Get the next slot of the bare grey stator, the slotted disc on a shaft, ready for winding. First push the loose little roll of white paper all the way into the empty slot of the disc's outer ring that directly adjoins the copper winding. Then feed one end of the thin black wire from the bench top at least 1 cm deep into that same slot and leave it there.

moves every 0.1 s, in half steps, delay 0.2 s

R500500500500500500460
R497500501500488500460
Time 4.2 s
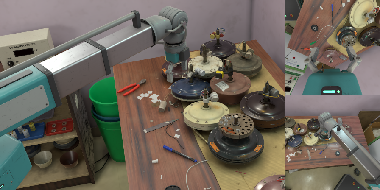C535 R507668507500600500561500579070e486619491

R494500500499468502460
R487500499500448504460
R483500500502432505464
R481500499502424505500
R484500498502422505500
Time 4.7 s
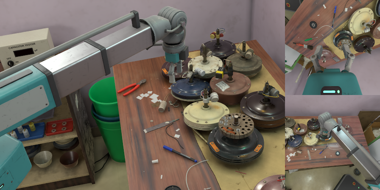C535 R505668507498600500536501593047e486619491

R484500498502420505500
R483500500504420506500
R481498499504422506500
R481498499504422506500
R483498500506420507500
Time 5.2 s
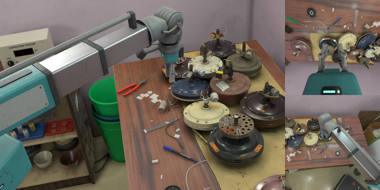C535 R500668507493600500465498594024e483619491

R484498498509422505500
R484498498509422505500
R482498497509422505500
R483498500509420505500
R483498500509422505500
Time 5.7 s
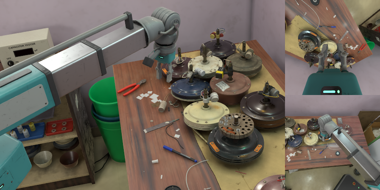C535 R495667506488599499412490547024e481619490

R483498500510422506500
R481498499512422507500
R482498497512422507500
R484498498512422507500
R483498500513422505500
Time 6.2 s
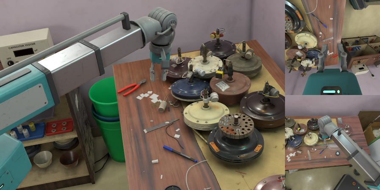C535 R490667506483599499404484476024e479619490

R483498500515422506500
R481498499514422508500
R484498498516422508500
R484498498517422506500
R482498497519422507500
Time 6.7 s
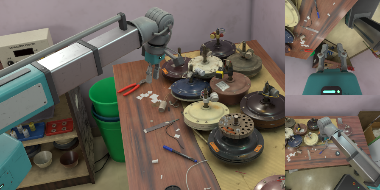C535 R486667506479598497446486417024e477619491

R484498498517432506500
R489498500513446505500
R492498499509462504500
R494498500506476502500
R498500499504488501500
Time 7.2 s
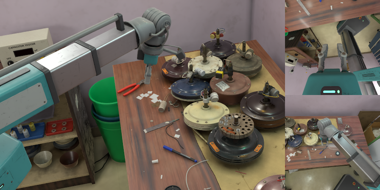C535 R482666506475597497503498400024e475619490

R500500500
R500500500500498500500
hold
hold
R501502498
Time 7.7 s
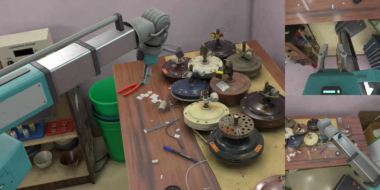C535 R481666506474597497512500401024e474619490

R501508498
R500516500e500516500
R500524500e500524500
R500532500e500532500
R500540500e500538500
R500546500e500544500
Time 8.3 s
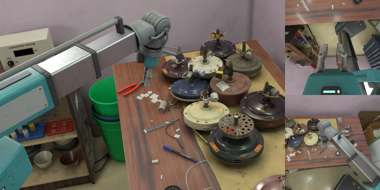C535 R481669505474597497512500401024e474622490

R500552500e498544499
R500556500e496544499
R500556500e498544499
R500556500e498544499
R500558500e498544499
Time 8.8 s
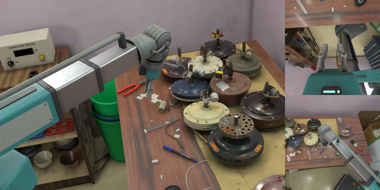C535 R481681505475597497512500401024e474634490

R500556500e500544500
R500556500e500544500
R500556500e500544500
R500556500e500544500
R500556500e500544500
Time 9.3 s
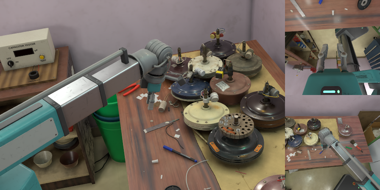C535 R481694506475597497512500401024e474646490

R500556500e500544500
R501556498e500544500
R501558498e500544500
R500558500e500544500
R500556500e500544500
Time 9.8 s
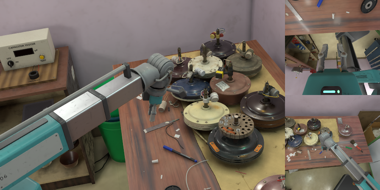C535 R481706505475597497512500401024e474659490

R500556500e500544500
R500556500e500544500
R500558500e500544500
R500558500e500544500
R500558500e500544500
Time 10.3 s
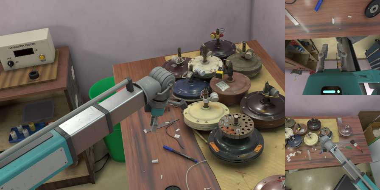C535 R481719505475597497512500401024e474671490

R500556500e500544500
R500556500e500544500
R500556500e500544500
R500556500e500544500
R500554500e500544500
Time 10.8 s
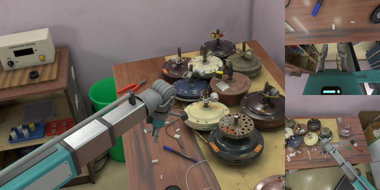C535 R481731505475597497512500401024e474684490

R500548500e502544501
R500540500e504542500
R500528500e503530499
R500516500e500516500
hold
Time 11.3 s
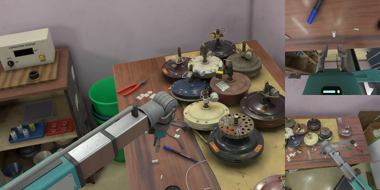C535 R481743506474597497512500401024e474696490

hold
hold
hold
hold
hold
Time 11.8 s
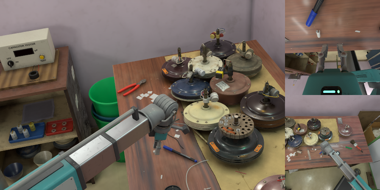C535 R481745506474597497512500401024e474698490

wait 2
R506500541500506500500
R512500580499512502500
R511500577499510502500
R506500545500506500500
R502498518
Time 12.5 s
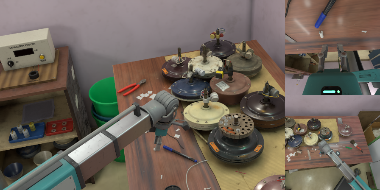C535 R483745514474596498508500400024e476698498

R502500507
hold
hold
R499500502500502500500
R501500503500504500500
hold
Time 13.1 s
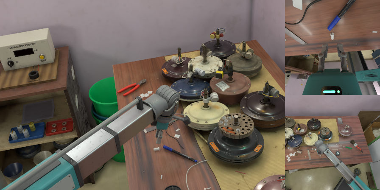C535 R484745520474596499505500400024e478698503

hold
hold
R500504500
R500518500e499518502
R500534500e499534502
R500546500e497542501
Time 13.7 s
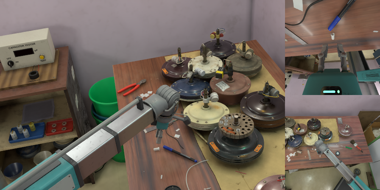C535 R484746520474597499503500400024e478699503

R500548500e497546501
R500542500e500544500
R500528500e500528500
hold
hold
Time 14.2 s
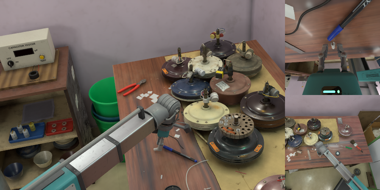C535 R484756521474597499503500400024e478709504

hold
hold
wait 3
R500500500500500500476
hold
hold
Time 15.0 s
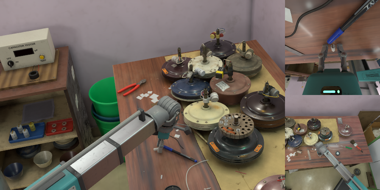C535 R484758520474596499503500400024e478711503

hold
hold
hold
hold
hold
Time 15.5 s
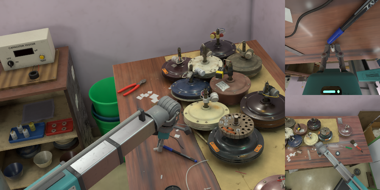C535 R484758520474596499503500400011e478711503

R500494500
R500480500e500480500
R500464500e500466500
R500454500e500458500
R500456500e500456500
R500466500e500466500
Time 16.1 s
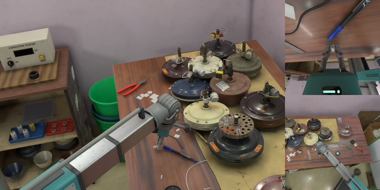C535 R484754521474596499503500400011e478707504

R500484500
hold
hold
R518504492501502487500
R541508483504506474500
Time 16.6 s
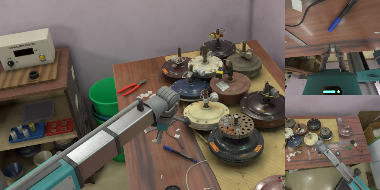C535 R484747521474597499503500400011e478700504

R562508477506508462500
R577506472507508453500
R583498468507508449500
R582490465507506447500
R580480464506502445500
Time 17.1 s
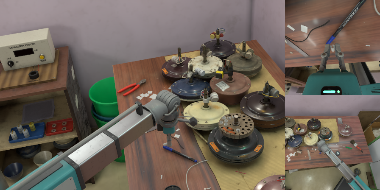C535 R496749516499600503499503400011e477700497

R579472462506500446500
R576464463506498446500
R572456463506496446500
R567448466506492446500
R562442466503490448500
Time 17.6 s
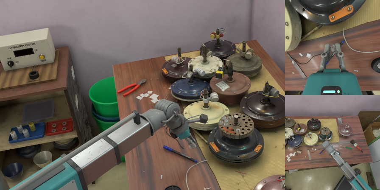C535 R517743507545589509500510400011e475700486

R555438470501488447500
R545434472500486449500
R538430474500484449500
R536430479500482451500
R557438490499484459500
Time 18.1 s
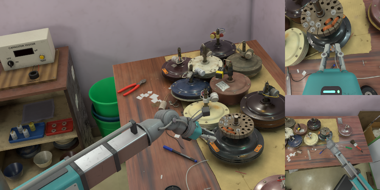C535 R532728498579559517515509401011e473700475

R581452501498490467500
R586472510498496482500
R575488512498500493500
R552496509501502498500
R532498506
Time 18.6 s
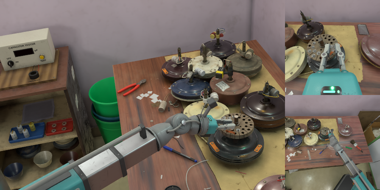C535 R549715496591531526527501404011e483700470

R515498501500502500500
R504500500
hold
hold
hold
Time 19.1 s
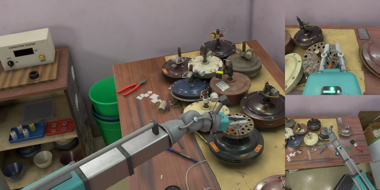C535 R557715498592531525526500403011e490700472

R496500494504500501500
R492500486506500502500
hold
hold
hold
R500504500
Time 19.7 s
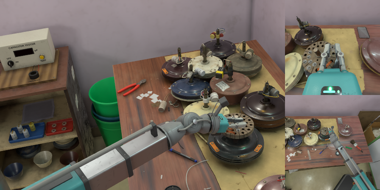C535 R556715496592531526526503403011e489700470

R500516500e501516498
R500528500e501528498
R500530500e501530498
R500518500e500520500
hold
hold
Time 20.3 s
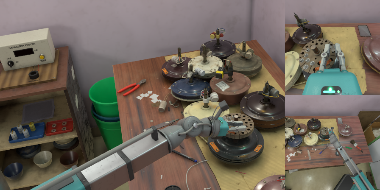C535 R556720496592531526526503403011e489705470

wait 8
R500502500
R500506500
R500508500
hold
hold
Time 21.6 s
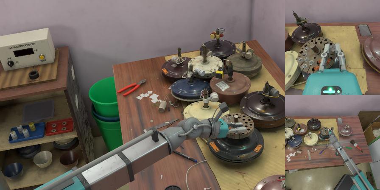C535 R556721496592531526526503403011e490706470

hold
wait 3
R500498500500500500512
hold
hold
hold
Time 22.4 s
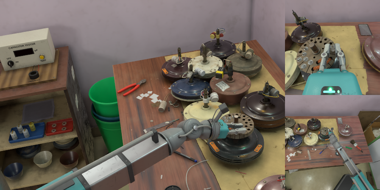C535 R556721496592531526526503403012e489706470

R498500499
hold
hold
hold
R469500490
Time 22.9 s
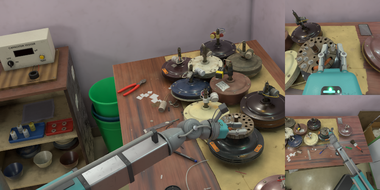C535 R556721496592531526526503403023e489706470

R441500481504500501500
R432504476516504508500
R447510475530508516500
R469514480541512522500
R485516483545514524500
R494516487544514525500
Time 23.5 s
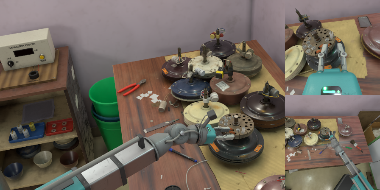C535 R544723491591533527523516404023e478706465

R496514488544514525500
R494514487546516526500
R494512489544516525500
R494512489544516525500
R493510491544516525500
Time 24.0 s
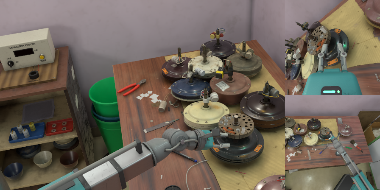C535 R541727488586541530502557418023e477706460

R493510491544516525500
R493510491544516525500
R492508493543516527500
R492506493543516527500
R494506493543516527500
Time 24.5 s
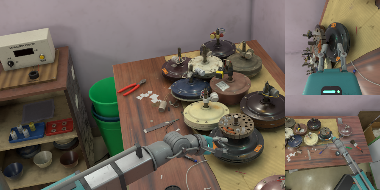C535 R539729485581547536475582449023e477706455

R494504493543516527500
R491502495541516527500
R491502496541516527500
R493502497542516529500
R493500495542516529500
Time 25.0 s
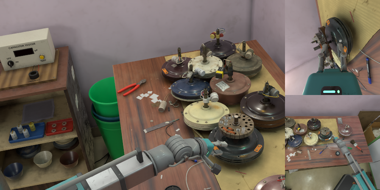C535 R537731483575550544449585489023e478706450

R493498495541516528500
R493496495541516528500
R496494499542516529500
R499494502542516529500
R504492506541514528500
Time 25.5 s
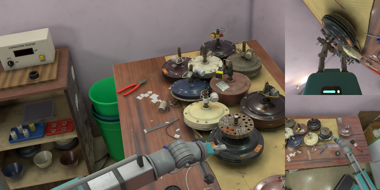C535 R535731482569550553430566529023e478706446

R508492507540514530500
R510490508542514531500
R512488509542514531500
R512486509542512531500
R512486509542512531500
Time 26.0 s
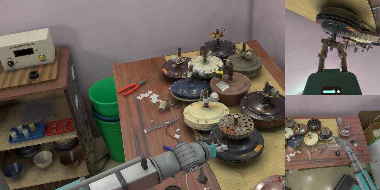C535 R536729484563546562423527558023e482706443

R510484506540512530500
R512482507540512530500
R512482507541510533500
R512480507541510533500
R513478505541510533500
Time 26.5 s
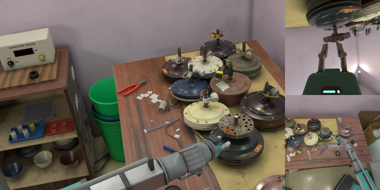C535 R539725486559538571430481568023e487706441

R513476505541508533500
R516476504541506533500
R516476502541506533500
R516474502541508533500
R515474501541506533500
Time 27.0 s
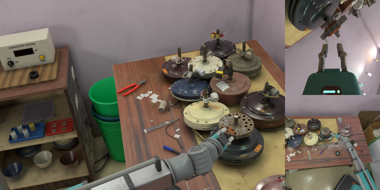C535 R543719487555526579448437557023e492706440

R515472499541504533500
R518470498541504533500
R519470496541504533500
R519470496541502533500
R515476495534500528500
